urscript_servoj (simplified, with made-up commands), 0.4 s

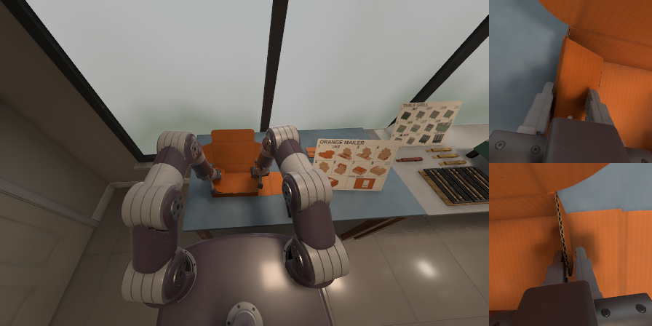R joints -7 54 22 86 -25 1 29, 523 -130 44, 27 3 -96, 5 -100 -1, 16. L joints -10 45 31 90 -2 -13 9, 525 109 73, 44 -8 -90, -5 -100 6, 45. Torso joints 771. Base. Camera 17 -7 859, 60 -6 -80, -9 -100 0
right: servoj([-0.1302, 0.9508, 0.3888, 1.5067, -0.4314, 0.0185, 0.5106])
right: rq_move(211)
left: servoj([-0.1666, 0.7862, 0.5483, 1.5742, -0.0322, -0.2279, 0.1630])
left: rq_move(133)
set_torso([0.771])
set_base([0.000, 0.000, 0.0000])

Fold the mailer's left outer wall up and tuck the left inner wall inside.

right: servoj([-0.1306, 1.0198, 0.0333, 1.6374, -0.0359, 0.3550, 0.0112])
right: rq_move(201)
left: servoj([-0.1657, 0.7947, 0.5480, 1.5671, -0.0212, -0.2250, 0.1501])
left: rq_move(134)
set_base([0.000, 0.000, -0.0003])
